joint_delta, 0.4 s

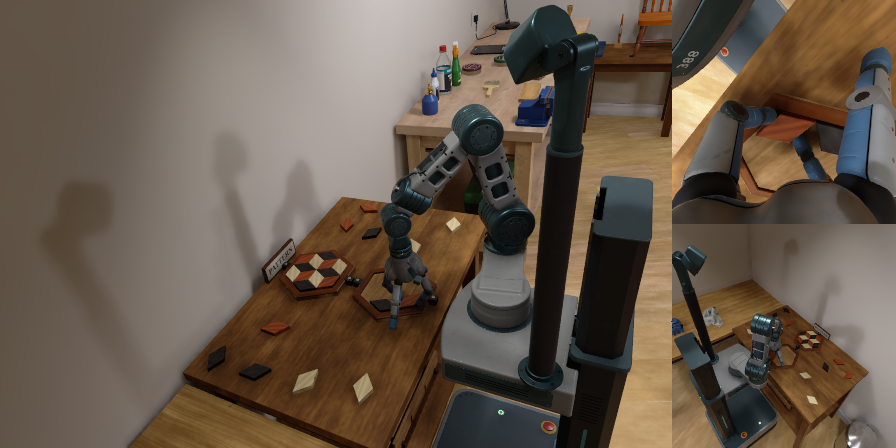R joints 81 -114 9 133 -3 42 35, 303 -9 34, -7 0 -100, 100 -1 -7, 39, tips 0 -27 157, 118 0 143, 0 31 158, -118 0 143. Torso joints 551. Base. Camera -120 911 968, 47 -70 -54, -87 -47 -16

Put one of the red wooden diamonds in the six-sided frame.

R501498494502500504501512t500491500i501500500m500508500r499500500 B500500500
